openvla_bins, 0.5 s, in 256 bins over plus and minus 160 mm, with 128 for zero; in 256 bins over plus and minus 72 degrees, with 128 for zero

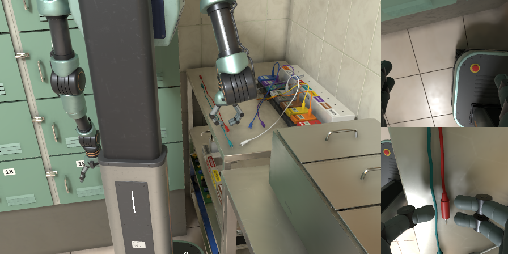R 139 -7 1524, 4 90 43, 99 -10 13, 21, tips 0 -20 129, 12 19 130, -12 19 131. L -403 227 1729, 1 79 62, 100 5 -8, 126, tips 0 75 145, 12 -74 147, -12 -74 147. Base. Camera 1641, -3 -87 -49

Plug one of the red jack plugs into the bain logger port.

128 136 133 128 128 128 43 128 128 128 128 128 128 128 128 128 128 128 128 128 128 128 255 128 128 128 128 128 128 128 128 128 128 128 128
